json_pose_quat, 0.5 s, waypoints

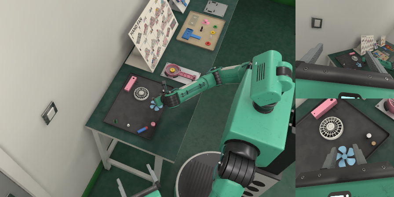R 544 -177 80, 53 -39 -75, -59 -81 1, 42. L 417 419 475, 73 -68 -7, -67 -73 13, 110. Base. Camera 251 718 1526, 20 -50 -84, -92 -38 1
{"right": {"position": [0.544, -0.177, 0.080], "rotation": [0.110, 0.891, -0.287, 0.333], "gripper": 0.042}, "left": {"position": [0.417, 0.419, 0.475], "rotation": [0.291, 0.696, -0.226, 0.616], "gripper": 0.110}, "base": [0.000, 0.000, 0.000]}

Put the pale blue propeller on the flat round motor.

{"right": {"position": [0.543, -0.167, 0.064], "rotation": [0.110, 0.892, -0.287, 0.332]}, "left": {"position": [0.417, 0.418, 0.475], "rotation": [0.291, 0.695, -0.227, 0.616]}}
